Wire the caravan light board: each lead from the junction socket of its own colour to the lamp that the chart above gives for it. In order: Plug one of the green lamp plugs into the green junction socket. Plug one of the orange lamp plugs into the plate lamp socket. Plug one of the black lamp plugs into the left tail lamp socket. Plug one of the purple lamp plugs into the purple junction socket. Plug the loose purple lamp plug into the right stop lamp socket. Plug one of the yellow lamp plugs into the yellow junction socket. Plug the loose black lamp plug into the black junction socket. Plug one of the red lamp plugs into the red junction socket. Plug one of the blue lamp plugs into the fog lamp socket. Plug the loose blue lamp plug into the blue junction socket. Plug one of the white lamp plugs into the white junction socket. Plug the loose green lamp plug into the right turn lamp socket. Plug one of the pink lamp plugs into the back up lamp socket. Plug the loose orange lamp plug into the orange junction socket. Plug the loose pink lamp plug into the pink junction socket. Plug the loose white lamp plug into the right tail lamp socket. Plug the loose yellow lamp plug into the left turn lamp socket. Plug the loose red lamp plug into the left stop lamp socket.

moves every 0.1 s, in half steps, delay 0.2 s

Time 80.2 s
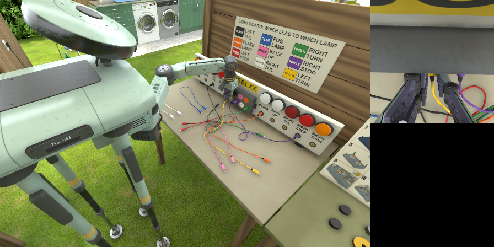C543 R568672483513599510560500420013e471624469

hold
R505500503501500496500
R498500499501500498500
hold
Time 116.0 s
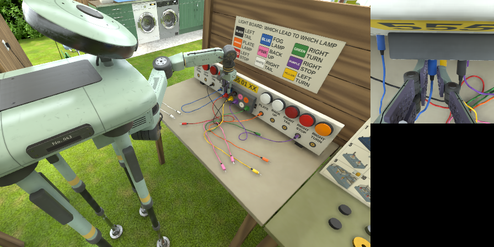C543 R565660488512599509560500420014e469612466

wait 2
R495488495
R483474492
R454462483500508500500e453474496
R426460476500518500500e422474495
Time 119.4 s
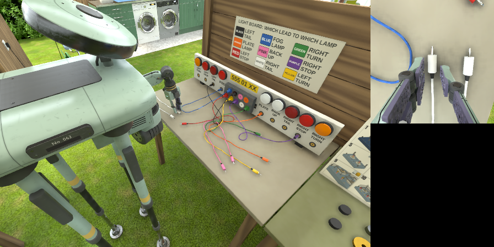C543 R485683470519598492430508430024e392646442

hold
R500502500500500500476
hold
hold
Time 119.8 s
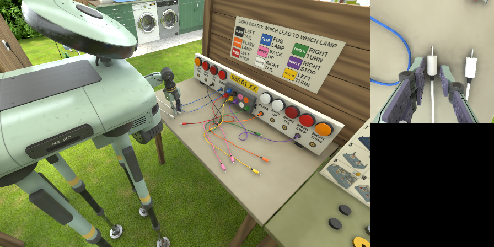C543 R485686470519598493430509430024e392647442

hold
hold
hold
hold
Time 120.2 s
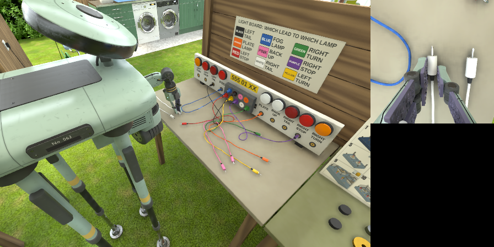C543 R485686470519598493430509430013e392648442

hold
R500488500
R502474499500498500500
R512448499500494500500
R526428495498488501500e521452526
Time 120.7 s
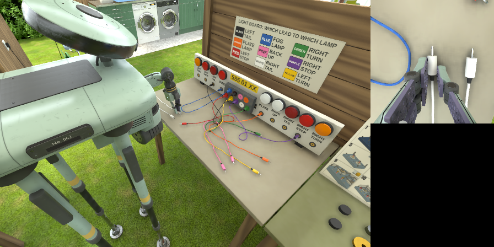C543 R485686470519598493430509430013e392647442

R546414492498476501500
R562412490499466502500e545420540
R579426488499458502500e559422545
R595444484498454501500e572428545
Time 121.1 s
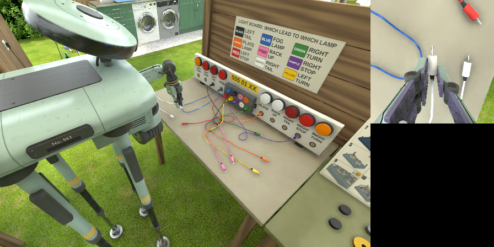C543 R490672469519598494437508423013e396638447

R603466484498450499500e577436542
R607480483498448499500e589438539
R608492484496446499500e594448536
R608498484496446499500e599452530
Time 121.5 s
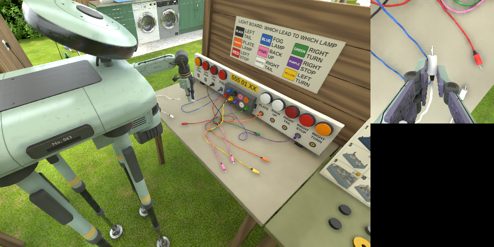C543 R509659466519598499464506407013e410622456

R609500482498444499500e603450523
R609500482498444499500e605454516
R609502484498446499500e612480518
R608506484498450499500e617504519
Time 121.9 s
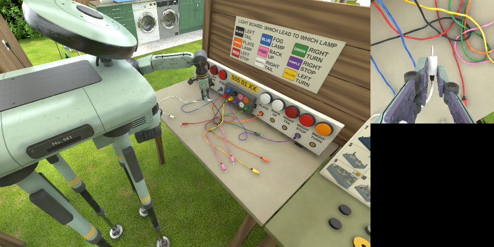C543 R532658462518598503503503400013e431611463

R609514484498452499500
R606524485499456498500
R591542493499462498500
R573556504499472498500
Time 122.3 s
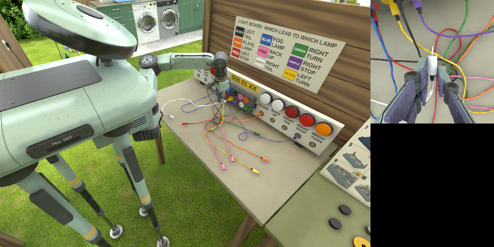C543 R554659458516598507539501408013e456609466

R558554516499482498500
R543542522501492498500e537518499
R528526522
R516514514
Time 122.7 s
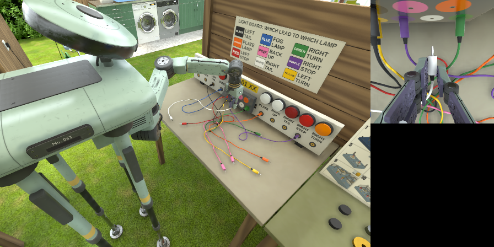C543 R571668458514598510558500418013e473612465

R508506508
R501504504
hold
hold
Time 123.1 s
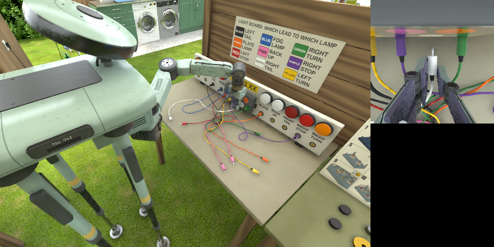C543 R576672461515598511558500419013e477614465

R500500500
hold
R502500501498498501500
R508500506
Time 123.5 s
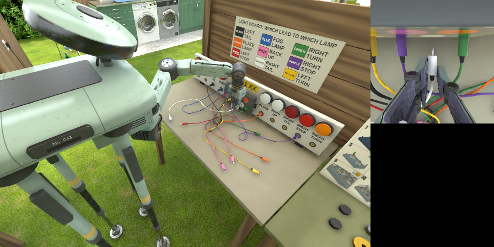C543 R575672461515598511558500419013e476614465

R513502509500498500500
R513502509
R513500509
R513498509
